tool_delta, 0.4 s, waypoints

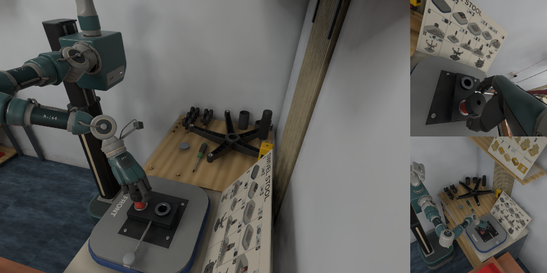R -199 551 486, -1 100 0, 74 1 -67, 68, tips 15 5 124, 23 88 126, 7 89 126, -10 40 61, -22 40 57. Base. Camera 1429, 1 57 82, 100 -2 0

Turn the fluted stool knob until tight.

R500500499500501437499t500501500i500500500m500499500r500499502l500500502 B500500500
